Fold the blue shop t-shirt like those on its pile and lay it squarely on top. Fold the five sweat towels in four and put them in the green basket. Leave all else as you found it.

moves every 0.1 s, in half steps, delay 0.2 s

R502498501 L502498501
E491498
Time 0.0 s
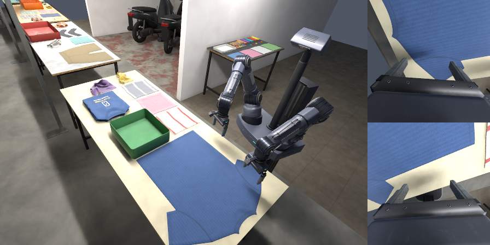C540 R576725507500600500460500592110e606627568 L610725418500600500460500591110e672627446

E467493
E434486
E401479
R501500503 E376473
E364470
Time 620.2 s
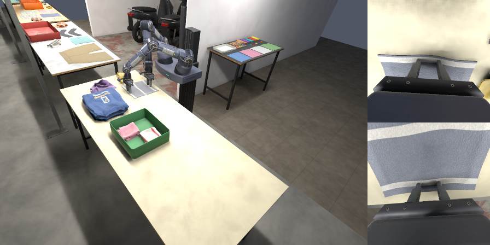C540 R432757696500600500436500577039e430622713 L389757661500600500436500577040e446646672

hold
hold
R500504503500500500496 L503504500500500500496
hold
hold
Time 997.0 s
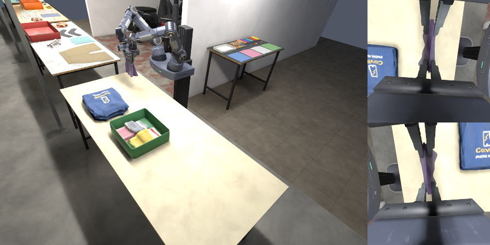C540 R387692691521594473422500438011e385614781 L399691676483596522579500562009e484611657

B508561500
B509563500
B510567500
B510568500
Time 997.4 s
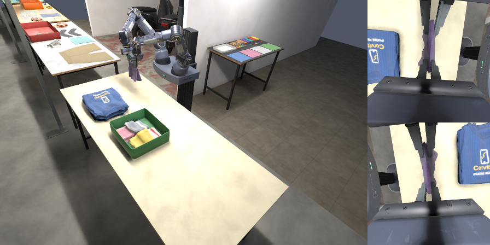C540 R399692671521594473422500438011e397614761 L412691655483596522579500562009e496611636

B509571500
B510573501
B510573501
B510575500
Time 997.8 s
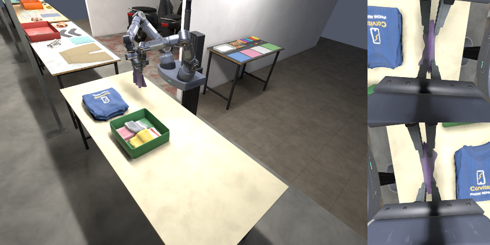C540 R414692645522594473422500438011e412614735 L426691630483596522579500562009e511611611

B510574500
B510573500
B510573500
B510572500
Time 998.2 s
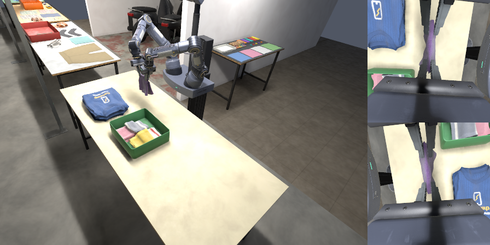C540 R430692617521594473422500438011e429614707 L443691602483596522579500562009e527611583

B510569501
B509566501
B509564500
B509562500
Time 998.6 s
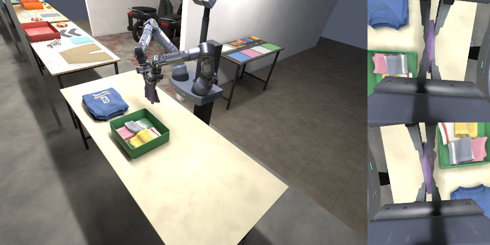C540 R446692590521594473422500438011e444614680 L459691574483596522579500562009e543611556

B508557500
B507553500
B506549500
B506545500
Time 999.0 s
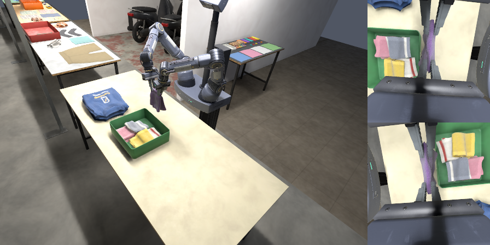C540 R458692569521594473422500438011e458614657 L471691554483596522579500562009e557611533

B506539500
B505533500
B504528500
B503522500
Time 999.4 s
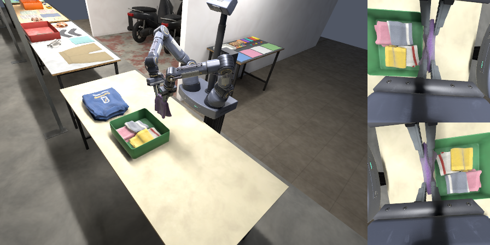C540 R469692552521594473422500438011e467613640 L481691536483596522579500562009e566611517

B502516501
B501510500
hold
hold
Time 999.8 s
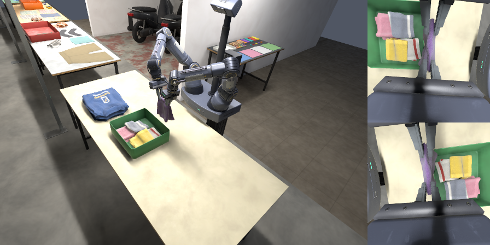C540 R475692541521594473422500437011e472613632 L487691526483596522579500562009e572611508

hold
hold
hold
hold
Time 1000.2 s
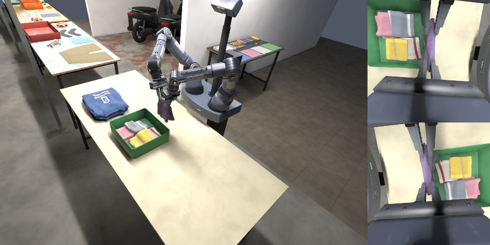C540 R475692541521594473422500438011e473613631 L487691526483596522579500562009e572611507

hold
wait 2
R497498498 L497498498
R489498491 L489498491
R479500481 L479500481
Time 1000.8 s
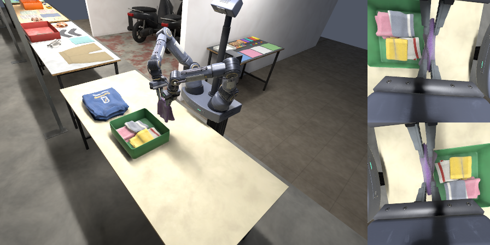C540 R475692541521594473422500438011e473614631 L487691525483596522579500562009e572611507

R468500473499500502500 L471500472499500502500
R460500467 L461500465
R458500463499502502500 L457500461
R455500460499502502500 L455502460499500502500
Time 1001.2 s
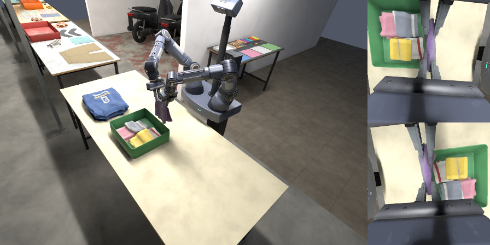C540 R469692536521594473422500437011e471616627 L482691521482596522579500562009e568613506

R455500460 L455502460
R455502460498500503500 L455502460496502502500
R455502460 L453502459
R454502462499502502500 L455504460
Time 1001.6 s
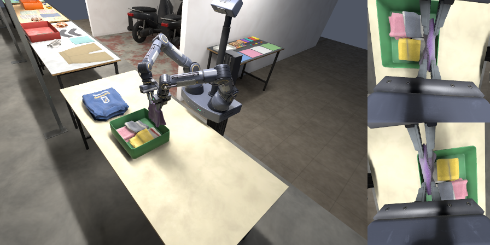C540 R460692527521594472421499438011e467622619 L472692512482596522579501562009e561619503

R455504460499502502500 L456506459498500503500
R455506460498502503500 L456506459496500505500
R455506460495500506500 L456506459496500505500
R455510460494500508500 L455512460495500506500
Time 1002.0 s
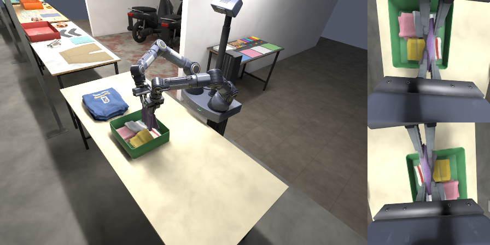C540 R451693519520594472421498439011e465629610 L463693504481596521579502561009e551626502

R457516461495500509500 L457518461494500508500
R458522463495500509500 L458522460493500510500
R461526462494500508500 L459526461493498510500
R460530464493502510500 L461530462493498510500
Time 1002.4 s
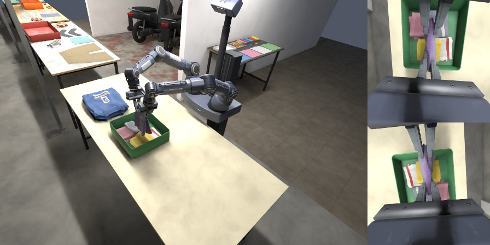C540 R440697509515594468421492439012e464636600 L452697494477596517579508560009e543634502

R460534467491502511500 L461532465493500510500
R462536468490500513500 L460534467490500513500
R460538469488500516500 L459538468485500516500
R464540472484500521500 L464542472484500521500
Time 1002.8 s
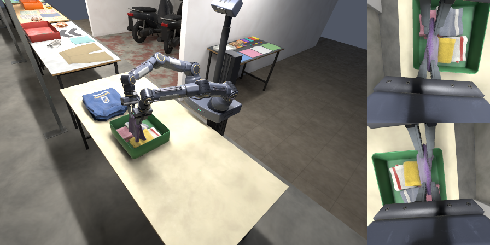C540 R432703502509593464422485440012e464645593 L444702487472595514578515560009e536643503

R466542476483500522500 L467542474483500522500
R468542476483500522500 L468542476483500522500
R469538478484500521500 L468538476484500521500
R477526484489500514500 L476526482488500516500
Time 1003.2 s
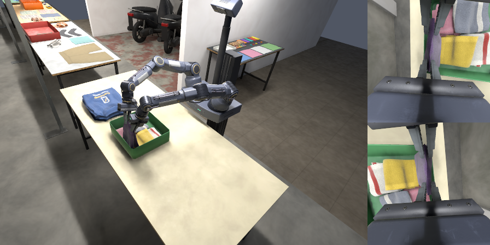C540 R423713495496588453426466442012e463650591 L435713479458591502575533557009e534648502

R486518489493500510500 L486518489491500511500
R494510495495500506500 L494510495
R502512501 L500510500498498503500
R502516504499502502500 L503516502498500503500
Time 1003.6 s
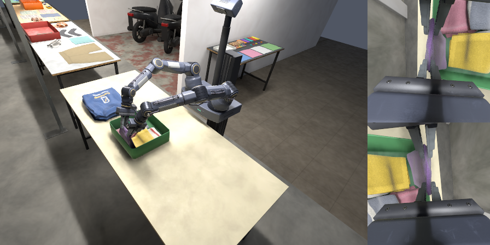C540 R418718491488584447429456445012e462654591 L430718476450586496571544554009e534651500

R505522506498502503500 L506522505498500503500
R511522509 L512522507
R517516513 L517516513499500502500
R521510516e492496514 L521512516
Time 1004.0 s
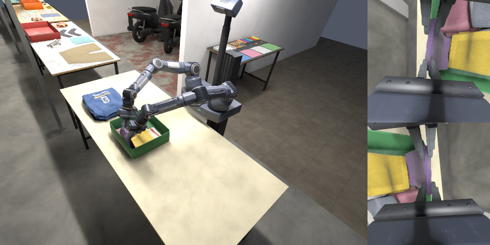C540 R419723491486583446430453446012e461654591 L431723476448585495570546554009e534652500

R522508517 L522510517
R524508518 L525506517
R525506520 L527506518e517488491
R525504520 L525504517
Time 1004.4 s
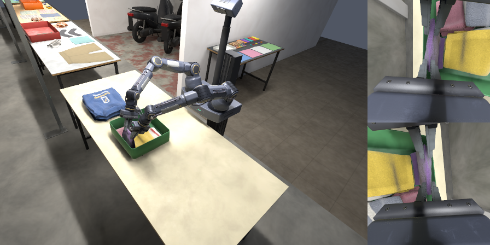C540 R423726494486583446430453447012e460652595 L435726479448585494570547554009e537649498

R525502520 L524504518
R524502518 L524500518
R521500519 L522500517
R517500513 L516498512
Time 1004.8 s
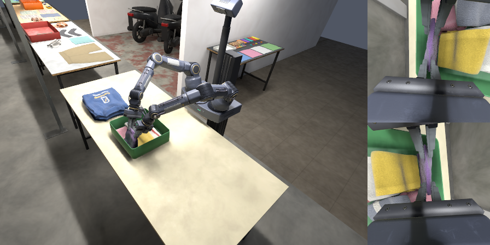C540 R427727498486583446430453447012e460648598 L439727482447585494570547554009e541645497

R511498509 L511498509
L506498505
hold
hold
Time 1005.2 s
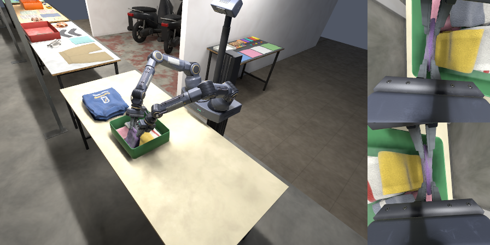C540 R430727500486583446430453447012e460644600 L442727485448585494570547554009e543642497

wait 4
R506500505 L506500505
R511504509 L511504506
R516506512501500498500 L517508511
R518510516 L522512514
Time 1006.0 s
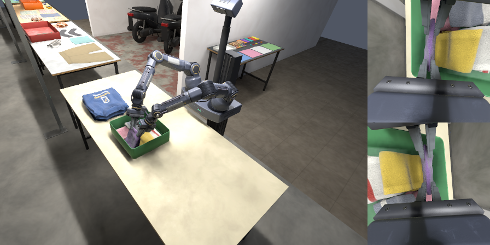C540 R431728501486583446430453446012e460644600 L443727485448585494570547554009e543641498

R519514517 L521514516501500498500
R521514516 L521514516
R521516516503500500500 L522516514
R521514516 L521516516
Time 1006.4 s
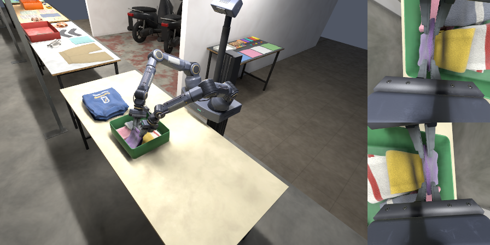C540 R435730504487583446429454446012e461642601 L447730488448585495571546554009e544640498

R519516517501500498500 L519516515501500498500
R519518517 L519516515
R518518516501500498500 L519518515501500498500
R519518515 L519518515
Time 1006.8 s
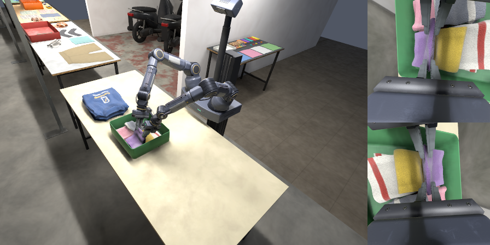C540 R439734507487584447429455446012e461640601 L451734491449586496571545554009e545638498

R518518516502500497500 L519518515501500498500
R518520516 L517520513
R515520514 L515518514501498498500
R511516511 L514516511
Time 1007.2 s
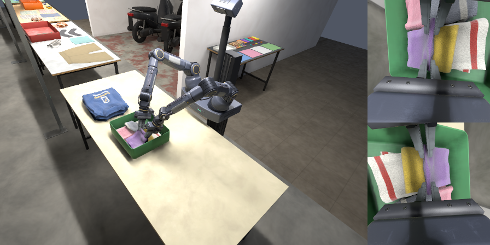C540 R442738510489585448428457445012e462640601 L454738494450586497572544555009e544637499

R511510509501498498500 L511512509
R508506506 L506506505
hold
hold
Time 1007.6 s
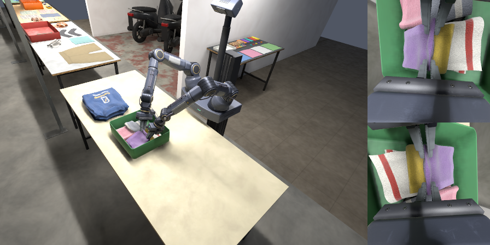C540 R444742512490585448428458445012e462640600 L456742496450587497571543556009e543637500

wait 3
R504498505 L505498504498500499500
R505498506 L506498505
R508498509 L510498507500500497500
R511498509501500498500 L511498509
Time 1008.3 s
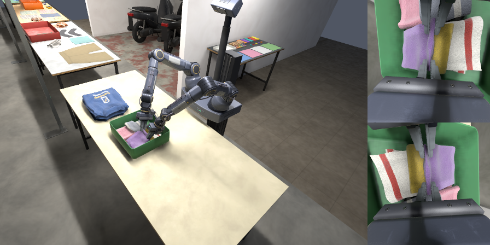C540 R445742512490585448428458444012e462640601 L457742496451587497572543555009e543637500

R514498511 L513498510
R513498513500500497500 L513496510500498497500
R510498510 L511496509
R507498508 L508498506
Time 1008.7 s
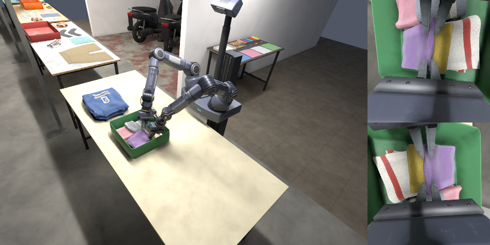C540 R447742514491585449428459444012e462639601 L459742498452588497572542555009e543635501

hold
hold
R502498501
hold
R502498501500500500510 L502498501500500500510
